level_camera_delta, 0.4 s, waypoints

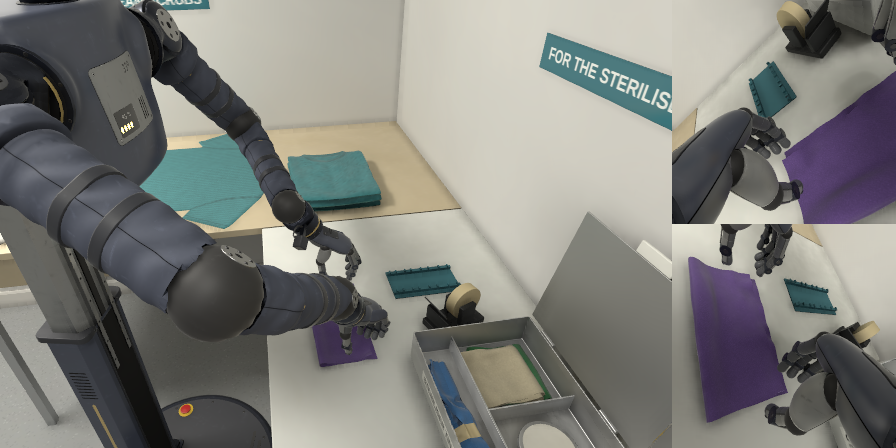R 33 704 624, -2 100 -4, 54 4 84, 42, tips 15 18 124, 21 75 125, 4 75 125, -13 76 121, -28 78 109. L -5 705 826, 0 100 0, -99 0 -12, 41, tips 15 -19 125, 21 -75 125, 4 -75 126, -12 -76 122, -28 -78 109. Base. Camera 1611, -1 56 83, 100 1 0

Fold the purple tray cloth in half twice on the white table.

R495502499500485501501t500500500i500500500m500500500r500500500l500500500 L498502497500500500501t500500500i500500500m500500500r500500500l500500500 B500500500
